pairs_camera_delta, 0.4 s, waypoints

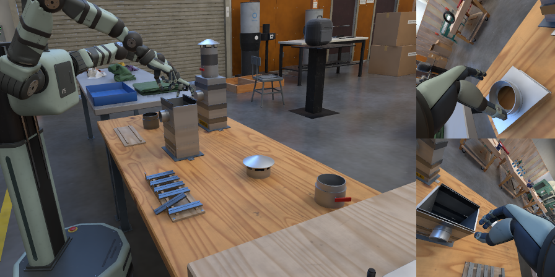R -160 -194 1205, 5 90 43, 99 -9 7, 16, tips 12 25 104, 19 53 105, 5 54 105, -9 34 55. L -138 -258 1918, 1 92 40, -92 17 -35, 81, tips 12 10 103, 20 -88 105, 6 -89 105, -8 -34 56. Base. Camera 521, -4 -94 -34

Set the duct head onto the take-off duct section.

R: position x=+0 y=+0 z=+0 grip=+1 index index_x=+0 index_y=+0 index_z=+0 middle middle_x=+0 middle_y=+0 middle_z=+0 ring ring_x=+0 ring_y=+0 ring_z=+0 | L: position x=-5 y=+41 z=+19 rotation rx=+0.0 ry=-0.4 rz=-0.2 thumb thumb_x=+0 thumb_y=+0 thumb_z=+0 index index_x=+0 index_y=+0 index_z=+1 middle middle_x=+0 middle_y=+0 middle_z=+0 ring ring_x=+0 ring_y=+0 ring_z=-1 | base forward=+0 left=+0 turn_left=+0.0
